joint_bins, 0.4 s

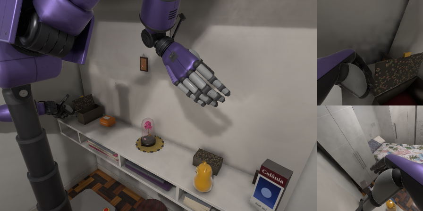R joints -24 141 2 138 79 -91 -125, 480 -748 561, 52 -64 -57, -82 -57 -12, 168, tips 26 -19 216, 37 182 218, 7 183 219, -22 184 213, -49 181 180. L joints -29 14 -16 116 -50 -62 136, 501 430 25, 69 -9 -72, -13 -99 0, 25, tips 27 -47 218, 26 -119 220, 11 -78 111, -17 -73 99, -38 -73 90. Torso joints 740. Camera -253 -969 800, 74 51 -43, 57 -82 1

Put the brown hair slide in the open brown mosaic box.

128 128 128 128 128 128 128 255 128 128 128 128 128 128 128 128 128 128 128 128 128 128 128 111 125 122 137 93 129 141 15 128 128 128 128 128 128 128 127 127 128 127 127 128 128 128 127
